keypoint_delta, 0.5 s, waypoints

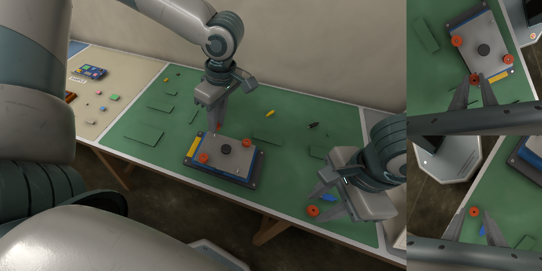R 278 467 145, 0 100 0, -1 0 100, 43. L 38 428 371, 0 100 0, -65 0 -76, 24. Base. Camera 513, 0 79 61, 100 0 0

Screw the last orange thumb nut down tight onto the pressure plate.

R500500500 L498509498504500503495500497 B500500500
